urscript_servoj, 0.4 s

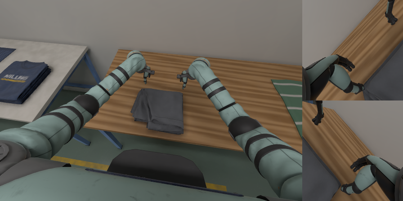R joints 45 16 -27 70 48 -86 53, 580 -105 917, -14 5 -99, 99 10 -13, 49, tips 12 9 104, 18 71 105, 3 71 105. L joints 47 17 -29 67 50 -84 52, 589 109 918, -14 -5 -99, -98 12 14, 49, tips 13 -9 104, 18 -70 106, 3 -70 105. Torso joints 354. Base. Head 8 55. Camera 82 10 1472, 54 8 -84, 14 -99 0
servoj([0.7788, 0.2734, -0.4785, 1.2214, 0.8446, -1.4999, 0.9324]) # right
rq_move(98) # right
set_thumb([0.012, 0.009, 0.104]) # right
set_index([0.018, 0.071, 0.105]) # right
set_middle([0.003, 0.071, 0.105]) # right
servoj([0.8139, 0.2957, -0.5073, 1.1719, 0.8811, -1.4582, 0.9000]) # left
rq_move(100) # left
set_thumb([0.013, -0.009, 0.104]) # left
set_index([0.018, -0.070, 0.106]) # left
set_middle([0.003, -0.070, 0.105]) # left
set_torso([0.354])
set_base([0.000, 0.000, 0.0000])
set_head([0.1405, 0.9615])

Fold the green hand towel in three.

servoj([0.6594, 0.3660, -0.4857, 1.5084, 0.7265, -1.4476, 1.0073]) # right
rq_move(84) # right
set_thumb([0.013, 0.006, 0.104]) # right
set_index([0.018, 0.072, 0.105]) # right
set_middle([0.003, 0.073, 0.105]) # right
servoj([0.6889, 0.3788, -0.4982, 1.4646, 0.7476, -1.4095, 0.9706]) # left
rq_move(83) # left
set_thumb([0.013, -0.007, 0.104]) # left
set_index([0.018, -0.073, 0.106]) # left
set_middle([0.003, -0.073, 0.105]) # left
